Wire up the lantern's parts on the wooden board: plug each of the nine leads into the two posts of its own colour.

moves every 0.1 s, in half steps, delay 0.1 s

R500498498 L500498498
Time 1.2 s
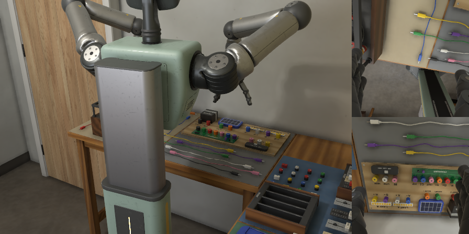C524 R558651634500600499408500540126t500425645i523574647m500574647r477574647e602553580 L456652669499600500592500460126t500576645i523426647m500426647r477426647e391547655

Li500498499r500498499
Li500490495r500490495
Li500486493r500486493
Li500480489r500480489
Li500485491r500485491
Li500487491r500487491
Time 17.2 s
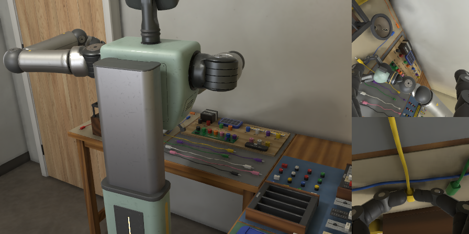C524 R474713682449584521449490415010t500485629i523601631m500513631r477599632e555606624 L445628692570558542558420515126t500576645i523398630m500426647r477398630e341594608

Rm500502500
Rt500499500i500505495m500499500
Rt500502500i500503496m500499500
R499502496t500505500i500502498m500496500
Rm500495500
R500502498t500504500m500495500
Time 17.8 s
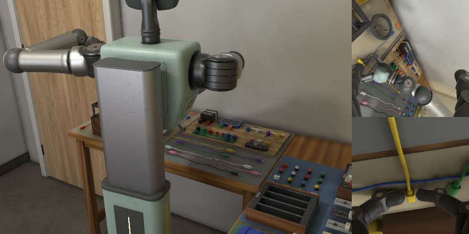C524 R474714682449584521449490415011t500485629i523601631m500514631r477603629e555607624 L445628692570558542558420515126t500576645i523398630m500426647r477398630e341594608

Rt500499500m500498499
Rt500506497i500499500m500489494r500497503
Rt500511493i500496503m500481487r500495504
Rt500515490i500493506m500477483r500494505
Ri500491507m500477484r500494505
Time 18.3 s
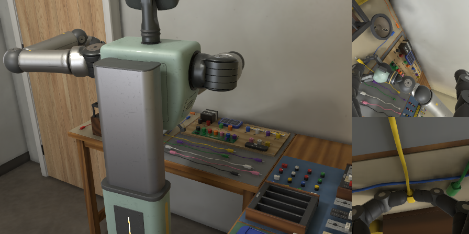C524 R474714681449584520449490415006t500487629i523600631m500511630r477599632e555607624 L445628692570558542558420515126t500576645i523398630m500426647r477398630e341594608

R502502498i500491507r500494505
Rt500515490r500493505
R502502500i500494505r500493505
R502488500r500493504
R502470500r500493504
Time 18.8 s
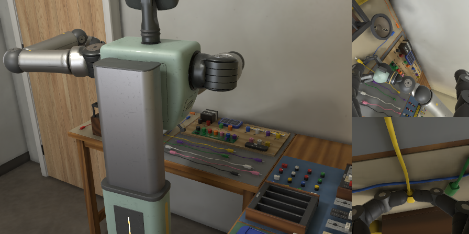C524 R474714681449584520449489415006t500487629i523599632m500511630r477590639e555606624 L445628692570558542558420515126t500576645i523398630m500426647r477398630e341594608

R511442496505498493500i500492506m500476483r500493504
R525416489507494482500t500514491i500493505m500479486r500493504
R549418481507490474500t500512493m500482489r500493503e513400502
R574442468508486468500t500511493m500483489
R591466465508482466500t500512492m500481487r500497501
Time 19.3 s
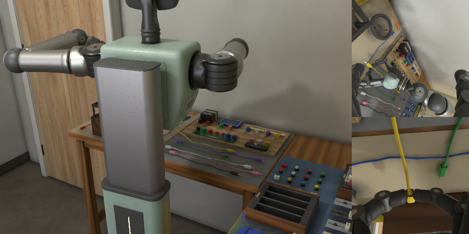C524 R482697678461589522453501412006t500487629i523589640m500511631r477579644e560585624 L445628692570558542558420515126t500576645i523398630m500426647r477398630e341593608

R597480462508480466500t500514491m500479485
R601484461508480464500t500512493m500481488r500499501e523452484
R601486461506478464500t500511493m500483489e535476481
R599486462504476467500t500512492m500481487e543490480
R597484462504474469500t500514491m500478485e545490478
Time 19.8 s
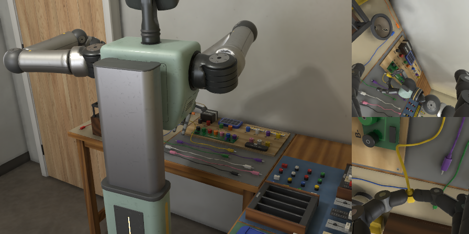C524 R509692669486596524475520405006t500487629i523588640m500511631r477577646e570575618 L445628692570558542558420515126t500576645i523398630m500426647r477398630e341594608

R599486462504474469500m500478484e546494475
R599486462504472469500t500511493m500483489r500499500e544490474
R598486460504472469500t500509494m500485491e540484472
R598488460504474469500t500508496i500499500m500488493e543492470
R599488462504474469500e551508466
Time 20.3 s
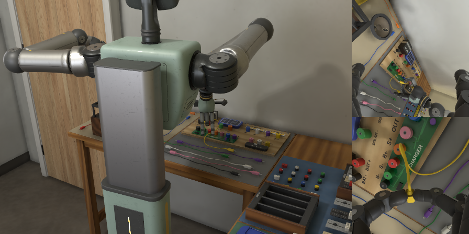C524 R536688659508596528507527404006t500487629i523588641m500511631r477576646e583571610 L445628692570558542558420515126t500576645i523398630m500426647r477398630e341594608

R597488462504474467500i500499500r500501500e552514464
R598486460504476465500t500508495i500496502e550516462
R596488460506476464500t500509494i500495503m500485491r500501499e546524463
R597488462505478462500t500508495i500494503m500487492e535516469
R593488463507480460500t500509494m500485491e522504478
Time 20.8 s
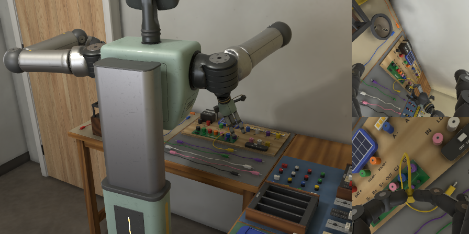C524 R564685649530588536538524411006t500487629i523583643m500511631r477577645e597575599 L445628692570558542558420515126t500576645i523398630m500426647r477398630e341594608

R595488462507482458500t500510494m500484490e510500488
R594490460506486456500i500497501m500485491e504502497
R597492462508488456500t500508495i500497501m500487492r500499501e499510504
R596498466508488456500t500509494m500485491r500500501e492520514
R585518476507492460500t500511493m500483489
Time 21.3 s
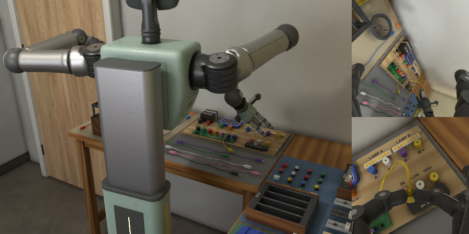C524 R590682639555569548558510419006t500487629i523578645m500511631r477577645e598577598 L445628692570558542558420515126t500576645i523398630m500426647r477398630e341594608

R571540489506494468500t500512492m500481487
R547546502503498481500t500514491m500479485e499558508
R527538505501500492500t500513492m500480487e509538492
R511520502t500513491m500480486e509516492
Rt500509494i500499501m500485491r500499500
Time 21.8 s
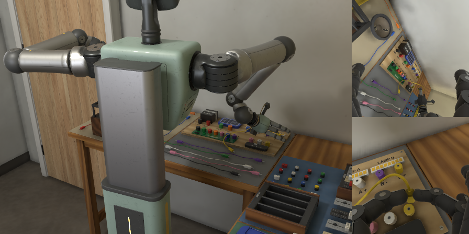C524 R604691639565555552563500422006t500487629i523577645m500511631r477577646e598588599 L445628692570558542558420515126t500576645i523398630m500426647r477398630e341594608

R500500498t500507495m500488493
Ri500499500
Rr500501499
Ri500501499
hold
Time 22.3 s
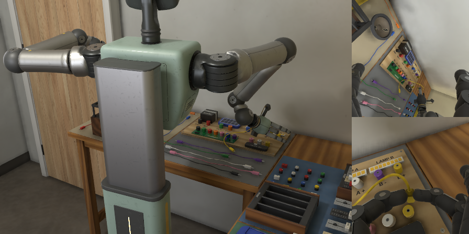C524 R604692639565555552562500422006t500487629i523576646m500511631r477576646e598588599 L445628692570558542558420515126t500576645i523398630m500426647r477398630e341594608

R497500496
hold
R497500496
hold
hold
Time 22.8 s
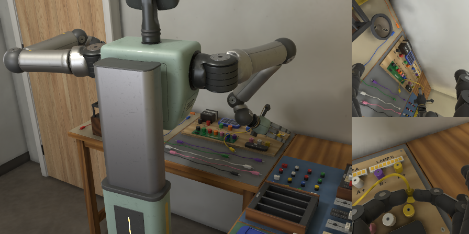C524 R604692638565555552562500422006t500487629i523577645m500511631r477577645e598589600 L445628692570558542558420515126t500576645i523398630m500426647r477398630e341594608

hold
R491514498t500509495i500501500m500486492e506524497
R483528497500500502500t500510494m500485491e508542490 Le498500502
R487528496m500484490e509538492
R496522499e509526492
